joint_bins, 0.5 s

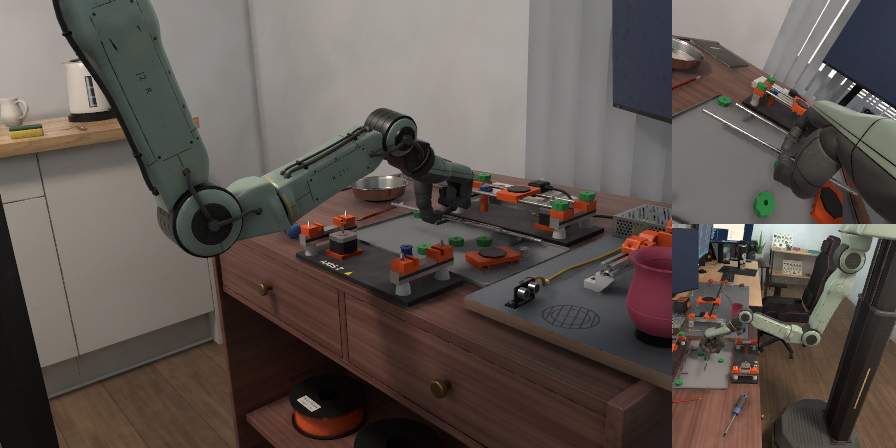R joints 1 9 100 10 -61 -3, 677 48 58, 19 14 -97, 98 5 20, 0, tips 22 46 128, 25 66 131, 8 54 76, -13 52 67. Torso joints 605. Base. Camera -92 -809 412, 50 81 -30, 84 -54 -6

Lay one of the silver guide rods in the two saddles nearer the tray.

130 100 195 122 60 137 0 128 128 128 128 128 128 128 128 128 128 128 128 128 128 128 128
